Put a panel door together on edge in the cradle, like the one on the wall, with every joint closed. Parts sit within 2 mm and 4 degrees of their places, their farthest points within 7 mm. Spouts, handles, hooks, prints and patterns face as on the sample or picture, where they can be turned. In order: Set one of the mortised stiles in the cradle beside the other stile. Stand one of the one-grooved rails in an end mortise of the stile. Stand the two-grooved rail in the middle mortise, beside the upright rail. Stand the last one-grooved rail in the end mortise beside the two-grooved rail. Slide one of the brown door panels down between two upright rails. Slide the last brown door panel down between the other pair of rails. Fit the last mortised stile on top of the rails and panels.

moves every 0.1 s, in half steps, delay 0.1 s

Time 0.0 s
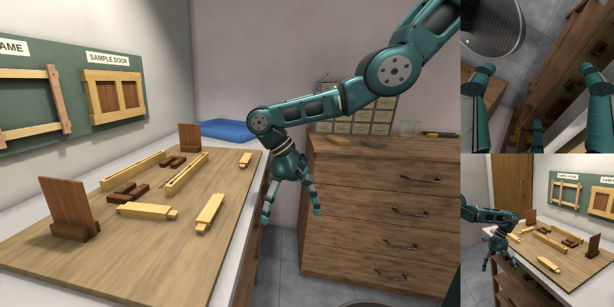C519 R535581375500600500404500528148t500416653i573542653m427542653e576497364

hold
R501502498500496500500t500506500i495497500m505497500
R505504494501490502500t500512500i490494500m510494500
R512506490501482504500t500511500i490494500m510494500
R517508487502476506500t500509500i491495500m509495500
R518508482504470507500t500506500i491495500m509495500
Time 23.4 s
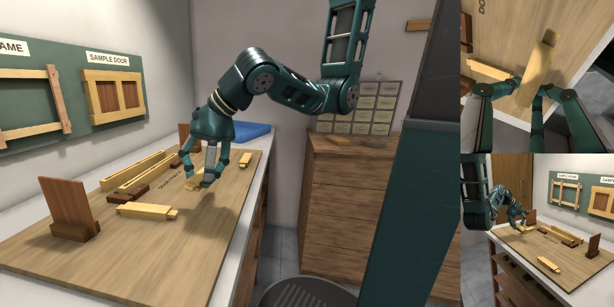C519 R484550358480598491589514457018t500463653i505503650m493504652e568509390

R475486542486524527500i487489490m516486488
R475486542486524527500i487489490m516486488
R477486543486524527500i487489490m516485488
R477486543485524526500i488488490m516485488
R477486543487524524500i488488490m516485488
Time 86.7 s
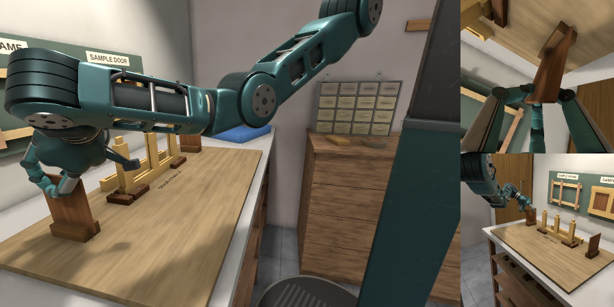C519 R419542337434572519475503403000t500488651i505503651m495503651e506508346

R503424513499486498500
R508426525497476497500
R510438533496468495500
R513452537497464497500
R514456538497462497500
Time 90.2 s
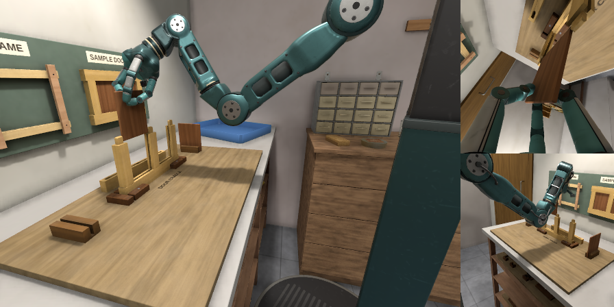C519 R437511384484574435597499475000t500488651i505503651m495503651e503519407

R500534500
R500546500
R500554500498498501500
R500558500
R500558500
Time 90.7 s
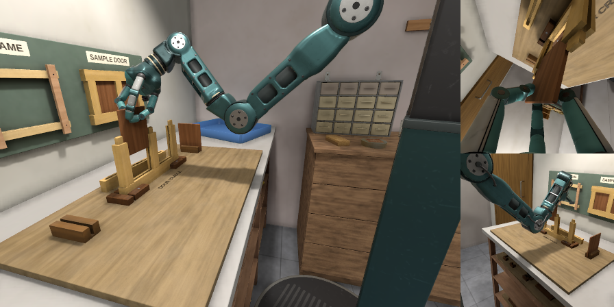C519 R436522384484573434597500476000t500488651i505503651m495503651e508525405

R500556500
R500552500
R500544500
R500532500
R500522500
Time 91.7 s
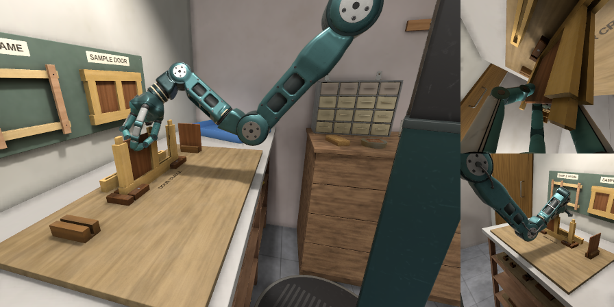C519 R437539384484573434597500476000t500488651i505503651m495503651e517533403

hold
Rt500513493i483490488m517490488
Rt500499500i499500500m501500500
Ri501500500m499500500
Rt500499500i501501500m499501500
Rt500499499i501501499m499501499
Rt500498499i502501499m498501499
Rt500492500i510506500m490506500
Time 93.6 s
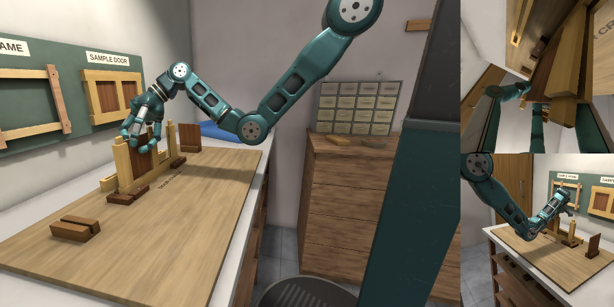C519 R436538384484573434597500476025t500479652i518511653m482510653e516532403

R503430510502506499500
R512436532502516496500
R518454553504528492500
R522472563505534490500
R522486566506536492500
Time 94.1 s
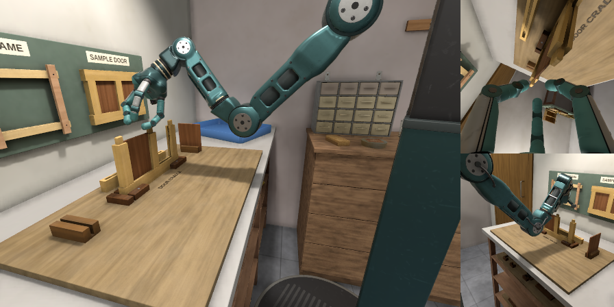C519 R439522393477576439592497461033t500475652i521512653m479512653e511527408

R520494567506536492500
R520500564505536493500
R519502565505536493500
R519504565505536493500
R519504565505536493500
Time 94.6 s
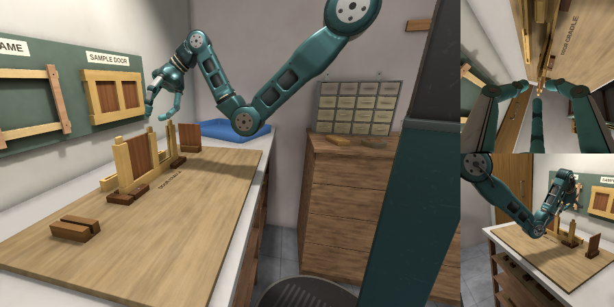C519 R444521411463580453573494432033t500475652i521512653m479512653e514528412

R519504565505538493500
R519504565505538493500
R517506564506536495500
R517510564506536495500
R517512564506536495500
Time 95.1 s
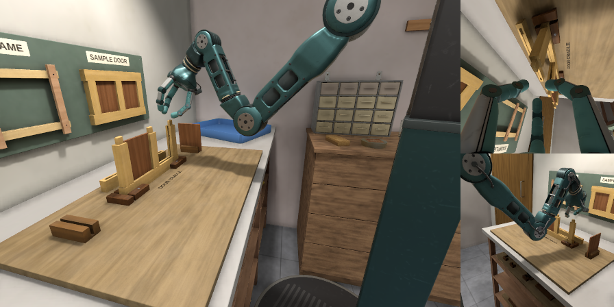C519 R449523429454584471545494411033t500475652i521512653m479512653e516529415

R517514564506538495500
R516516562506538498500
R515518561506536498500
R513520562506536498500
R513522562506538498500
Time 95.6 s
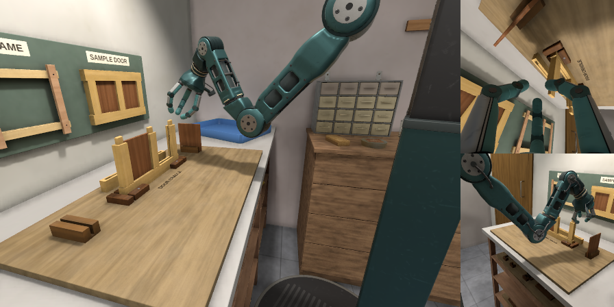C519 R453527447450586492512498401033t500475652i521512653m479512653e519530416

R515522561506538498500
R514520556504534499500
R511518551506530500500
R508512538506522500500
R507508523503516500500
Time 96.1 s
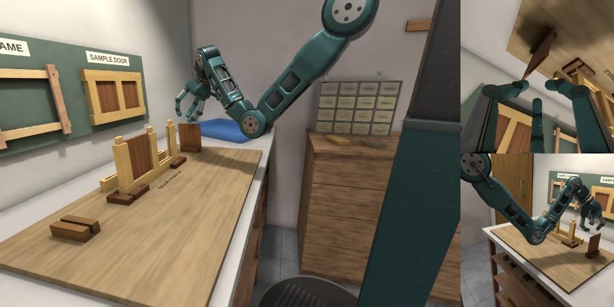C519 R456532462451587510482502402033t500475652i521512653m479512653e520531416

R502504512
hold
hold
hold
R499512498
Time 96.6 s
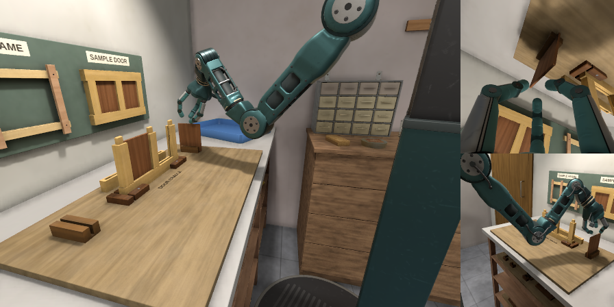C519 R457533465452586515476503403033t500475652i521512653m479512653e520531416

R499526498500502497500
R500540497
R500544500500500500500t500503500i497498500m503498500
R500538500t500508500i495497500m505497500
R501530502t500510500
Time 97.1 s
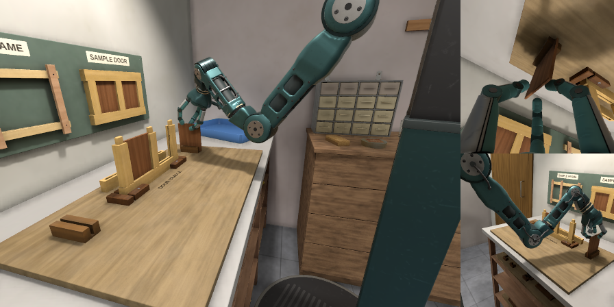C519 R457543465453587515475503403028t500478652i519511653m481511653e524535414

R500516500t500505500i495497500m505497500
Rt500504500i495497500m505497500
R500500500t500503499i496497498m504498498
Rt500509496i490494494m510494494
Rt500504500i496497500m504498500
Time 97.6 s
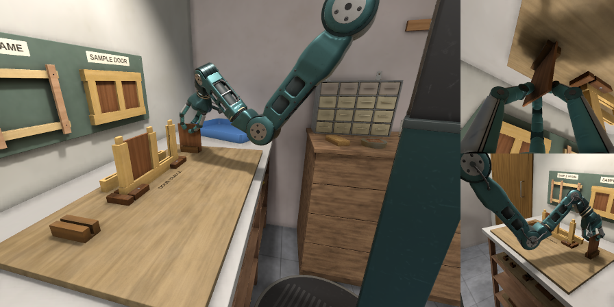C519 R457545465453587515475503403010t500487651i511507651m488507651e525536413

Rt500498501i501500502m501499502
Ri504502502m501500502
Rm504498500
Rm505497500
hold
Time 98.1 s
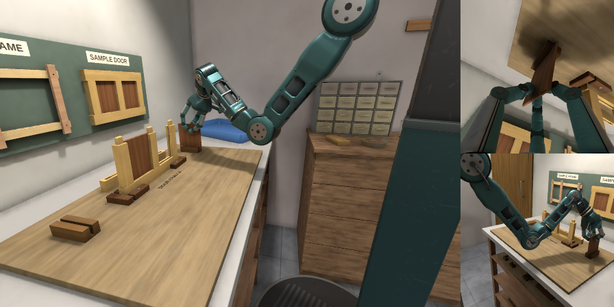C519 R457545465452587515475503403011t500485653i514508653m491505653e525536413

Rt500501499i498499499m501499499
Rt500512495i485491492m513492491
Rt500522488i474485482m524486480
Rt500526483i470483475m530483473
Rt500525484i475485478
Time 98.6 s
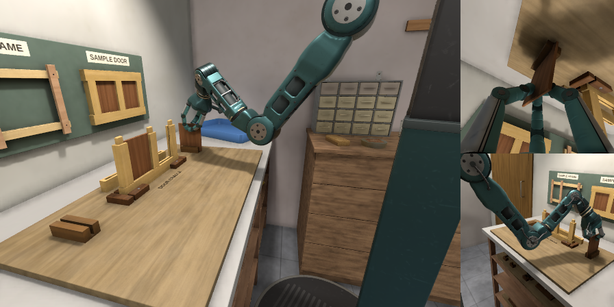C519 R457545465453587515475503403000t500488651i506504649m495503651e525536413

Rm529483475
Rm528483475
hold
R500496500
R500482500
R499464498
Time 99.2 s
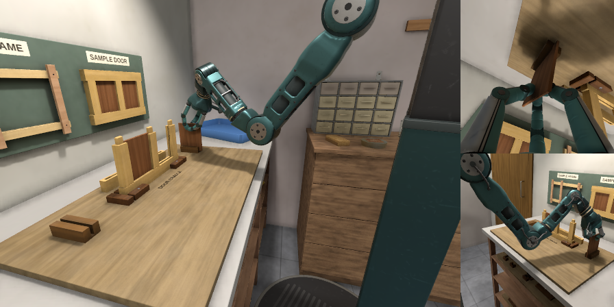C519 R457544465453587515475503403000t500488651i506503649m495503651e525536413

R498442494500494500500
R494426487500486500500
R490428479500476500500
R487440472500466500500
R486450468500462500500
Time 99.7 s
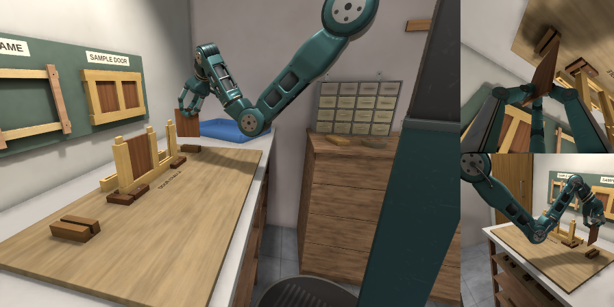C519 R455527461451587507492503400000t500488651i506503649m495503651e518529418

R484456466498462501500
R484460466500462503500
R486464468501462502500
R486464468500462500500
R484466466498464501500
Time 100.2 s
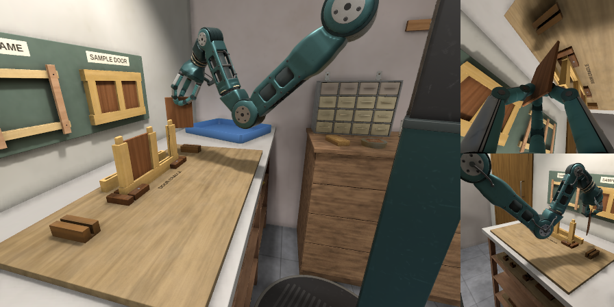C519 R451516451451586489527504404000t500488651i506503649m495503651e513523422

R484466466500464503500
R486466465501462502500
R486468465500462500500
R486468465498464501500t500525484m527483476
R487468463498464501500m527483476
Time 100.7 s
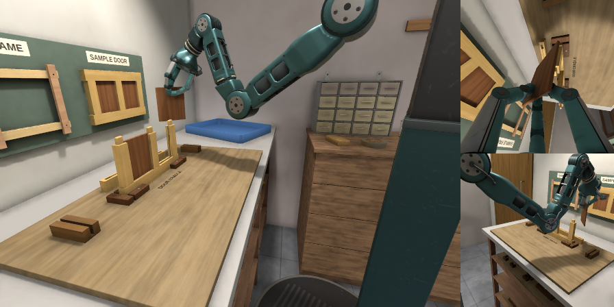C519 R447507441456586473558504419000t500488651i506503649m495503651e509516425

R489470462500462500500m527483476
R490472461500462500500m527483476
R492476460497464500500m527483476
R492480457497464500500m527483476
R492482457499462498500m527483476
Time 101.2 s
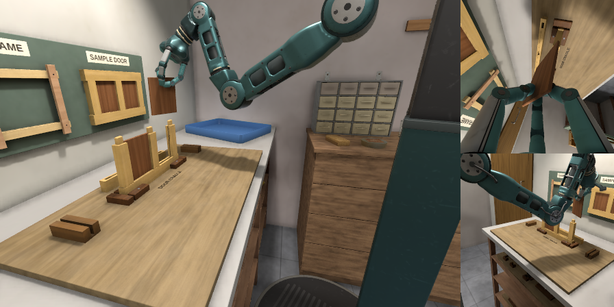C519 R445500431467586461581504441000t500488651i506503649m495503651e505510427

R494488455499462498500m527483476
R497494456497464497500m527483476
R501510457499468496500m527483476
R503524463499472496500m527483476
R502532477499484498500m527483476
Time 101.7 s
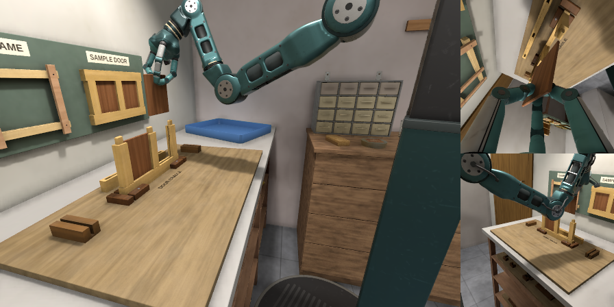C519 R445501418486586451596500473000t500488651i506503649m495503651e501507424

R500530494500494500500m527483476
R501520502m527482476
R501508502m527482476
Rm527482476
Rm527482476
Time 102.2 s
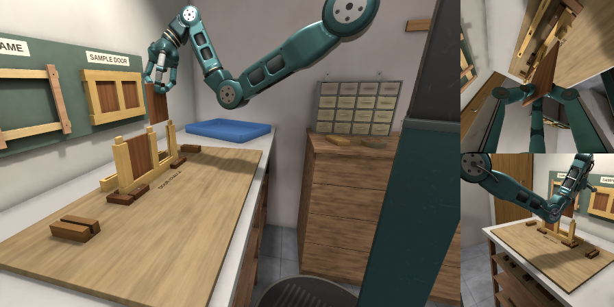C519 R445505417488586451597500476000t500488651i506503649m495503651e502510423

Rm527482476
R502506499498498501500m527482476
R503514497500498503500m527482476
R503520500500498503500m527482476
R500522500m527482476
R500522500m527482476
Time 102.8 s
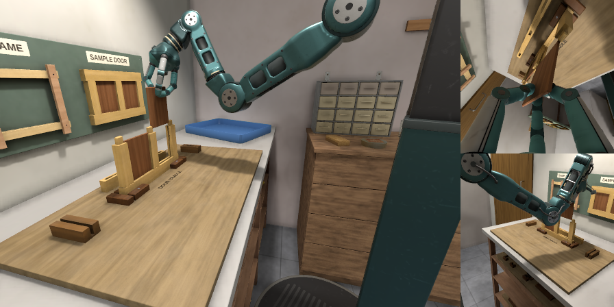C519 R445509417487586450597501477000t500488651i506503649m495503651e504513423

R500524500m527482476
R500530500m526482476
R500542500m526482477
R500552500500502500500m526482477
R500558500m526482476
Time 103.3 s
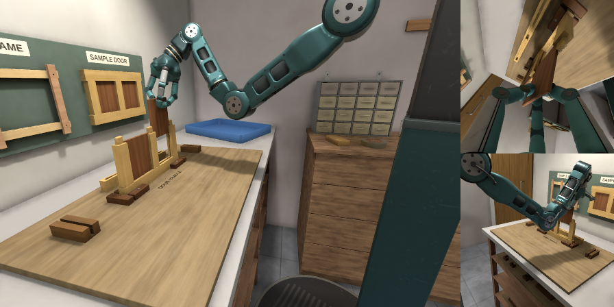C519 R445519417487586450597501477000t500488651i506503649m495503651e509519420

R500560500m526482476
R500560500501502502500m526482476
R500556500m526482477
R500548500m526482477
R500534500t501526483m526482476
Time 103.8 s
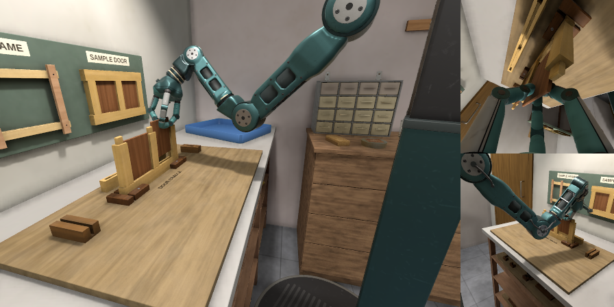C519 R445534417486586451597502476000t500488651i506503649m495503651e515527417

R500524500t501526483m526482476
R500516500m526482477
R500514500m526482477
R500508500m526482477
Rm526482477
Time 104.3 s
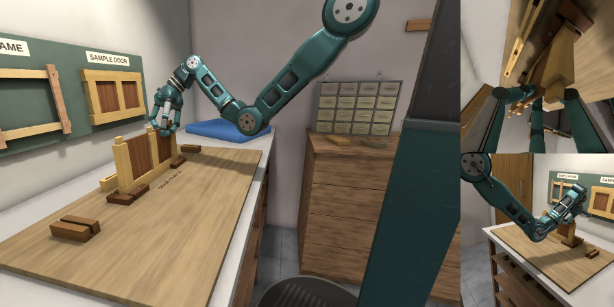C519 R445539417486586451597502476000t500488651i506503649m495503651e517529416

Rm526482477
R500502500m526482477
Rt501520488i481489485m520486483
Rt500507497i493496496m507495496
Rt500499500i501500500m499500500
Rt500499500
Rt500499500i501501500m499501500
Rt500499500i502501500m498501500
Rt500495500i505503501m493504500
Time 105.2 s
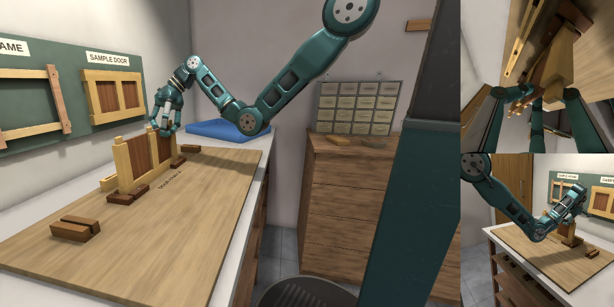C519 R445539417486586451597502475005t500485652i508504649m493504651e517529416

Rt500492500i509505502m488507500
Rm489506501
Rt500498500i506503502m494504501
hold
Ri502501501
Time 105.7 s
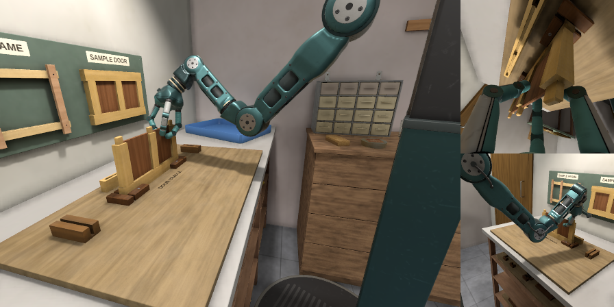C519 R445539417486586451597502476025t500478652i517510652m482511652e517529416

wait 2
R500496500
R500484500e498482501
R500466500e500464500
R500454500e498454501
R502446499e494452502
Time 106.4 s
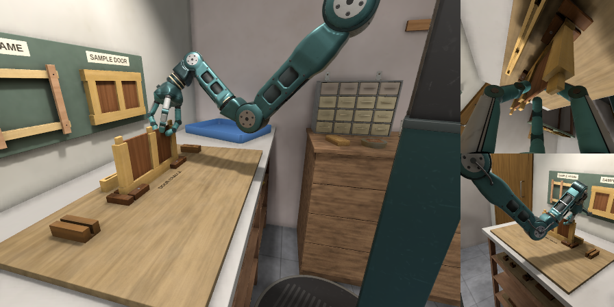C519 R445534417486586451597502476026t500478652i518510652m482511652e517523416

R500450500e496454501
R500456500e498456501
R500462500499500498500e500458500
R500464500e502460499
R500472500e506464498
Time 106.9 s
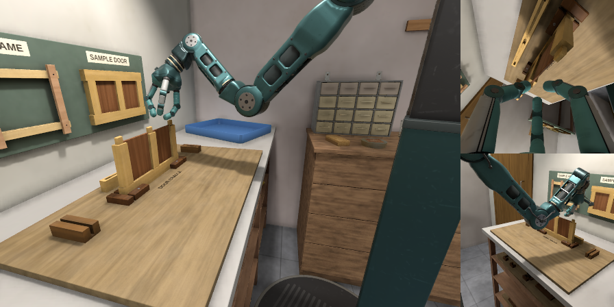C519 R445522417486586451597501475026t500478652i518510652m482511652e516513416

hold
hold
R500500500
hold
hold
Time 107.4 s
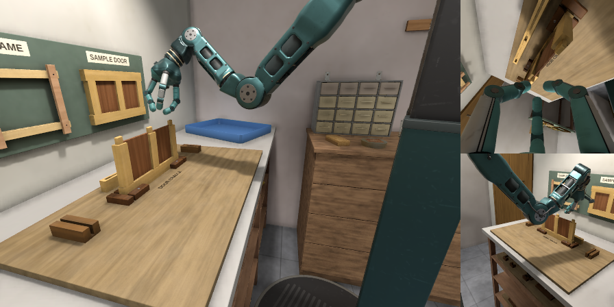C519 R445519417487586451597501475026t500478652i518510652m482511652e517509416

R490504498505502496500t500497500i504502500m497502500
R479508494511504491500t500491500i509505500m492505500
R464516491517506486500t500489500i510506500m490506500
R451524489523508483500
R447530487529510481500
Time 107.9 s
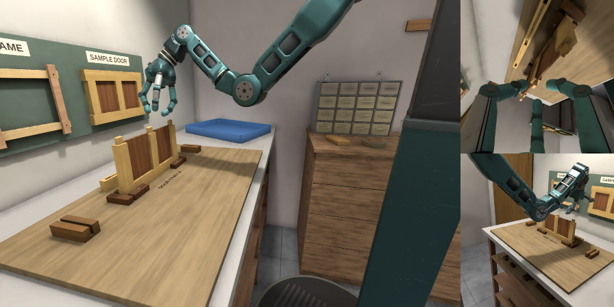C519 R439522416492591459596496472044t500469652i526515652m474515652e510504412

R449534486533508480500
R459542485534506482500
R469550485535504486500
R476558487538500489500
R481560490538498492500
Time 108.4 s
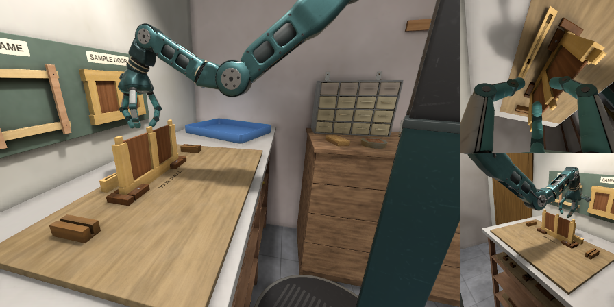C519 R429532413506599485593489465049t500467652i528516652m471517652e502499403

R487562490537496495500
R489560491539494496500
R492554491537492497500
R495546494531492500500
R499536496524494501500
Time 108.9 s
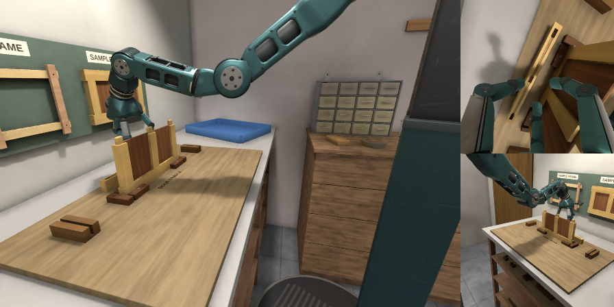C519 R425549411511597523594497467049t500467652i528516652m471517652e501500390

R500524497516496500500
R500512497
hold
R500500500500500500500
hold
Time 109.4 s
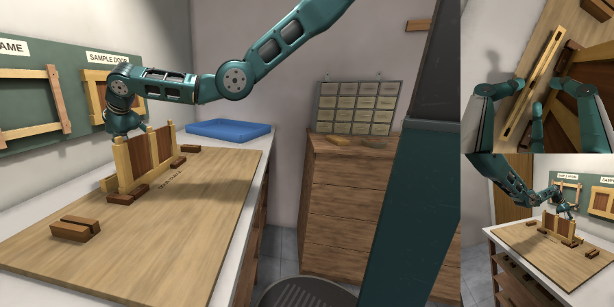C519 R425554411511594532595500469049t500467652i528516652m471517652e502500388

R501500502
R501512502
R503526503
R501538502
R500544500501500502500t500502500i498499500m502499500
R500538500t500504500i496498500m504498500
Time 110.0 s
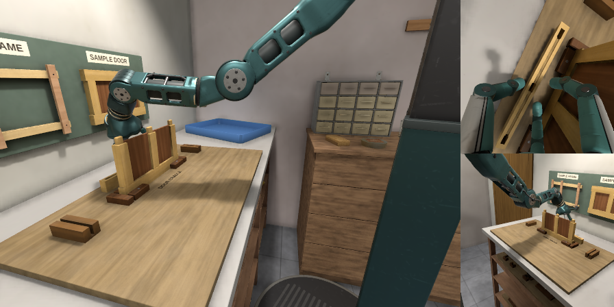C519 R426560411511594532595500469049t500467652i528516652m471517652e502500388

R502528499
R500514500t500504500i496498500m504498500
R500504500t500504500i496498500m504498500
Ri496498500m504498500
Rt500501500i498499499m502499499
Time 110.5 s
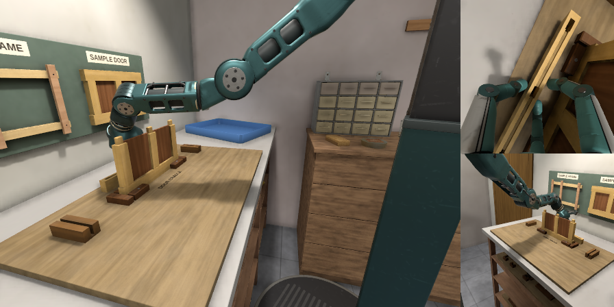C519 R425565411510594533595500469038t500473652i524514652m476514652e501500388

Rt500504499i494497498m506497498
Rt500504500i497498500m503498500
Rt500503501m502499501
Rt500498501i498499501m502499501
Ri502501500m503498500
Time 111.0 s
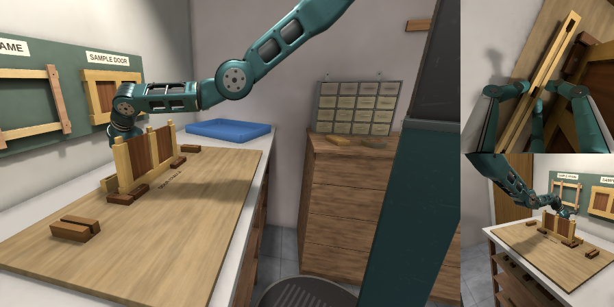C519 R426565411510594533595501469029t500476653i519511652m481511652e502500388

Ri502501500m504498500
Rm504498500
hold
Rm504498500
Rm504498500
Rm505497500
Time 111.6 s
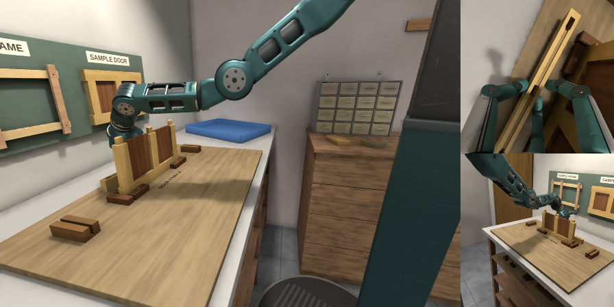C519 R426565411510594533595500469029t500474653i521512652m485509653e502500388

Rm505497500
Rm506497499
Rm506496499
Rm507496499
hold
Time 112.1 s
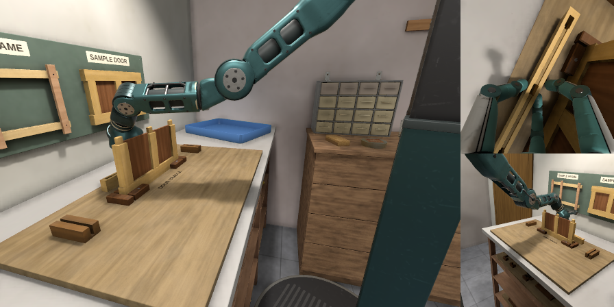C519 R426565411510594533595500469026t500473653i521512652m489506654e502500388

Rt500503499i499500500m504498498
Rt500507498i495497498m507496495
Rt500510496i491495496m511494492
Rt500511496i490494496m513492492
Ri493496497
